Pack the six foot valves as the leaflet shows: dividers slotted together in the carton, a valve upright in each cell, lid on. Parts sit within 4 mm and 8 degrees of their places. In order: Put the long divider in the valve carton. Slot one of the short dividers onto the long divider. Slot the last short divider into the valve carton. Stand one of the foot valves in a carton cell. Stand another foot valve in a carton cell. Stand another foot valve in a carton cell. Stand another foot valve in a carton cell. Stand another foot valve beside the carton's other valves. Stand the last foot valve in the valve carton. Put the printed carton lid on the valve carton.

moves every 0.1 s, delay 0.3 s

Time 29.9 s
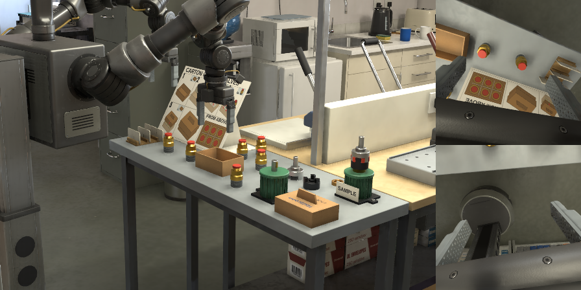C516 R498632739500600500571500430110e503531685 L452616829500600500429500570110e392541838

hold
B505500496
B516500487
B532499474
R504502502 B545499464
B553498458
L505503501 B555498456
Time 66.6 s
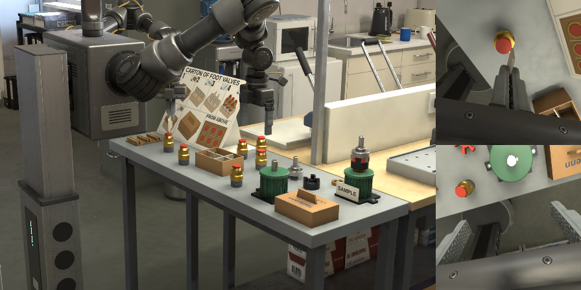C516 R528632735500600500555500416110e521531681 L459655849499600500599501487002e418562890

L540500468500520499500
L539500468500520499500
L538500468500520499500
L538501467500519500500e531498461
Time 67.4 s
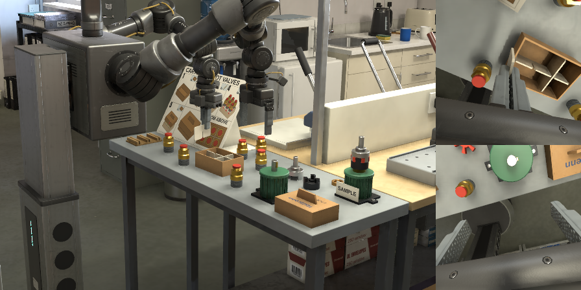C516 R528632735500600500555500416110e521531681 L492655821499600500577501436002e449561862

L506514496
L501508500
hold
hold
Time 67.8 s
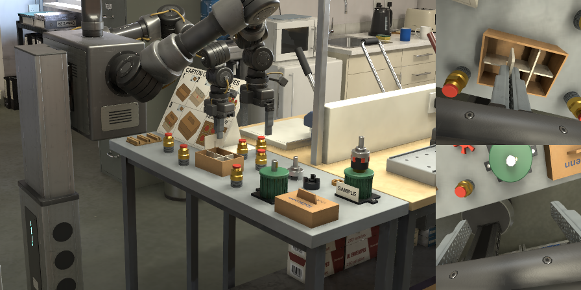C516 R528632735500600500555500416110e521531681 L501662813499600500565501424002e458565849

hold
L500502499
L500505499499501500500
L500509500
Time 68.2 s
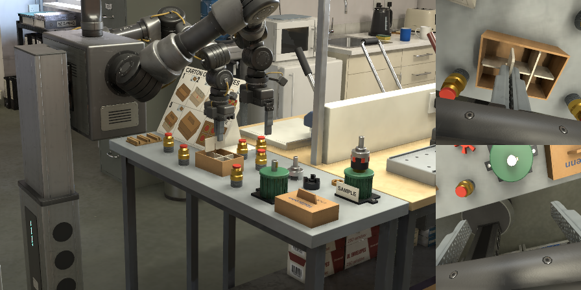C516 R528632735500600500555500416110e521531681 L501663813500600500565500424002e459567849

L500511501
L499513500
L499514500
L500514500
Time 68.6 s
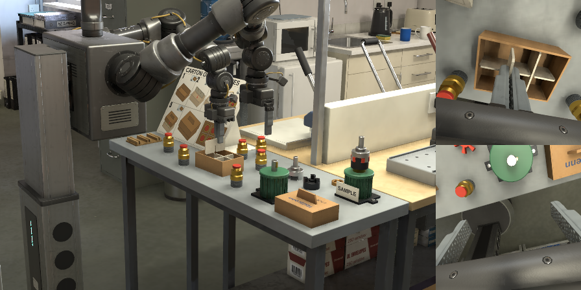C516 R528632735500600500555500416110e521531681 L501665813500600499564500423002e459568849

L500514500
L500514500
L500515500
L500513500
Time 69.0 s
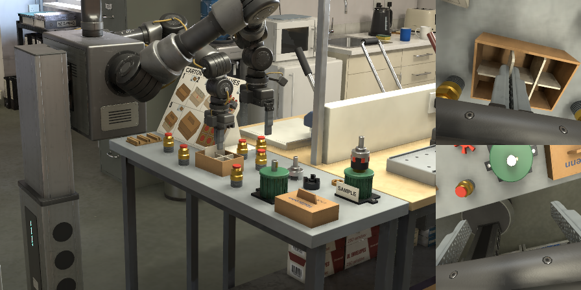C516 R528632735500600500555500416110e521531681 L501671813500600499564500423002e460572849

L500509500
L500505500
hold
hold
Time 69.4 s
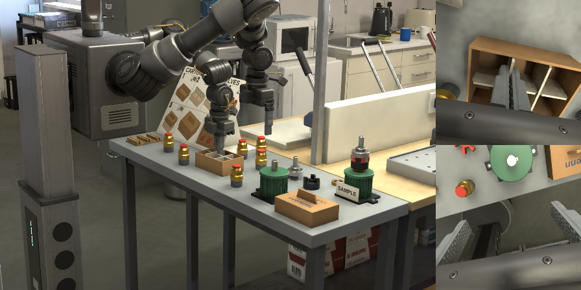C516 R528632735500600500555500416110e521531681 L501677813500600499564500423002e461577848

hold
L499500500500500500513
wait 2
L500499500
hold
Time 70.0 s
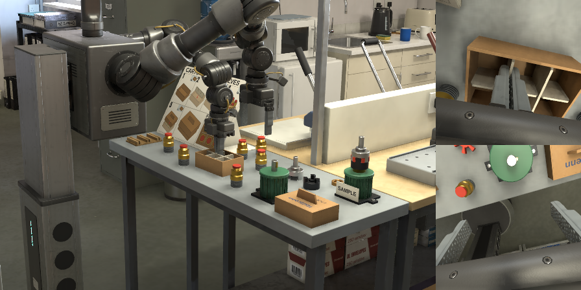C516 R528632735500600500555500416110e521531681 L501678813500600500564500423002e461578848

hold
hold
hold
L500491500
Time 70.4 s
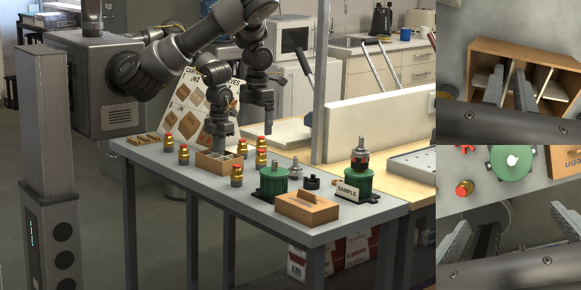C516 R528632735500600500555500416110e521531681 L501678813500600500564500423015e461578848

L498480501
L489469502500505500500e492473508
L479465503500510500540e488466511
L470471504500514500500e485471516
L464481505500517500500
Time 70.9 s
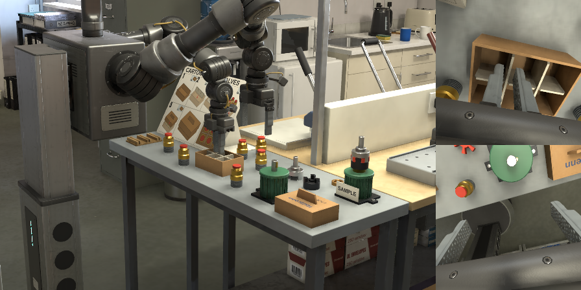C516 R528632735500600500555500416110e521531681 L501672813500600500564500423015e460575849

L462491506500518501500
L463496506500518501500
L464501505500518501500
L465504505500517500500
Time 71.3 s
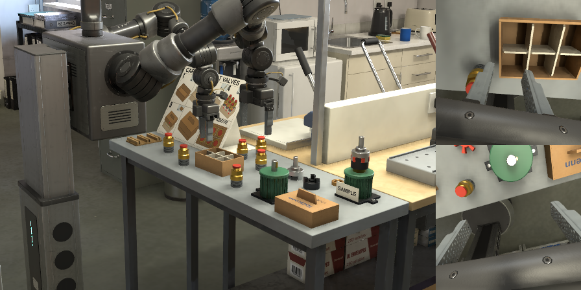C516 R528632735500600500555500416110e521531681 L488662815501600500546500411046e454563856

L473508504500513500500
L483512502500508501500
L493509501
L498504500
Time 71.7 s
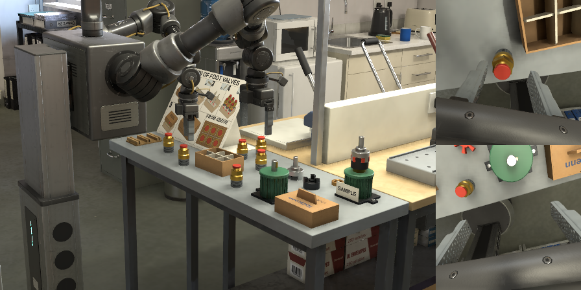C516 R528632735500600500555500416110e521531681 L475662817500600500525500403055e449561863

L500500500500500500500
hold
hold
L500506500
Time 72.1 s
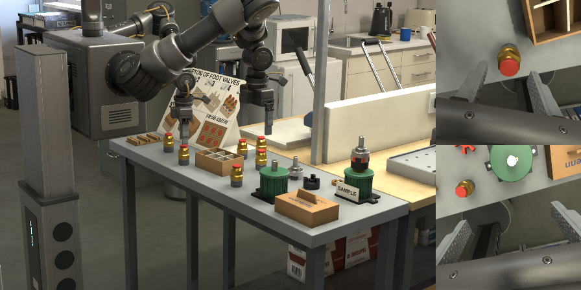C516 R528632735500600500555500416110e521531681 L471665818500600500518500402055e448563864

L500512499
L500515499
L500514499
L500509500
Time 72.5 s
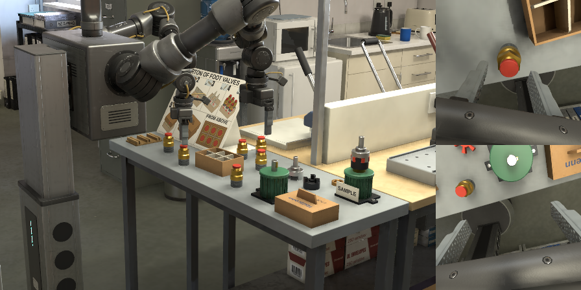C516 R527632735500600500555500416110e521531681 L470667818500600500518500402055e448564864

hold
hold
hold
L500500499500500500460
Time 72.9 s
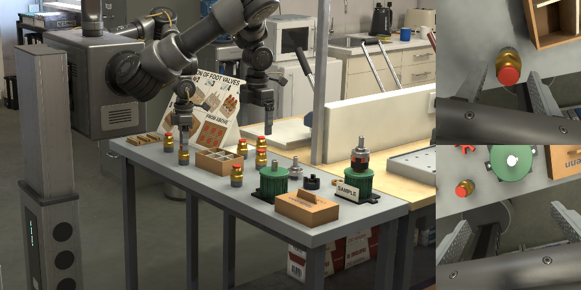C516 R528632735500600500555500416110e521531681 L470672817500600500518500402055e450569864

L500500500500500500460
L500500500500500500460
L500500500500500500465
hold
hold
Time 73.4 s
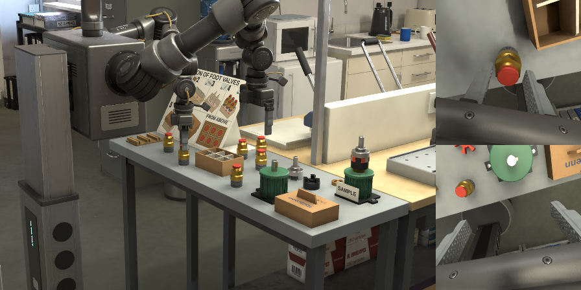C516 R528632735500600500555500416110e521531681 L470672817500600500518500402035e450569864

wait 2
L500490500
L500478500e495479499
L503463499500498500500e492467497
L508454497500495500500
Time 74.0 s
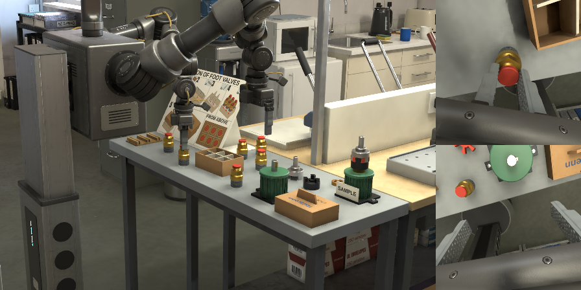C516 R528632735500600500555500416110e521531681 L470672817500600500518500402027e450569864

L519458493500490500500
L529472490500485500500
L535487489500483500500
L534499489500483500500
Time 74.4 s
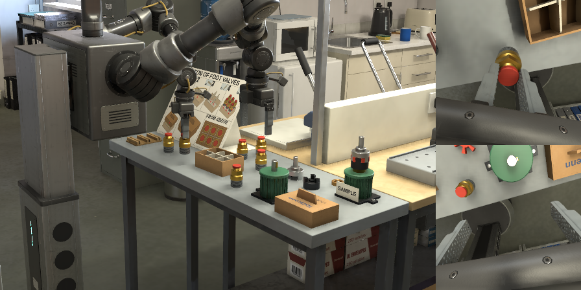C516 R528632735500600500555500416110e521531681 L472658817500600500521500402027e447557863

L527508491500486500500
L517512494500491499500
L507510498500496499500
L502505500
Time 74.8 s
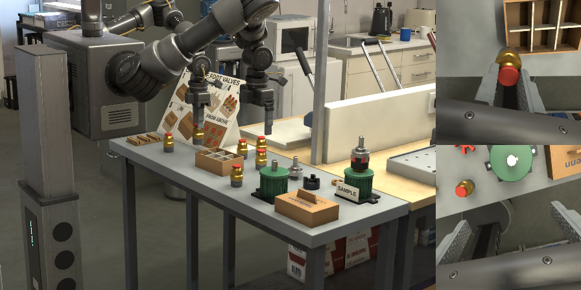C516 R528632735500600500555500416110e521531681 L485651812499600500542500409027e451555856

hold
hold
L499500500
hold
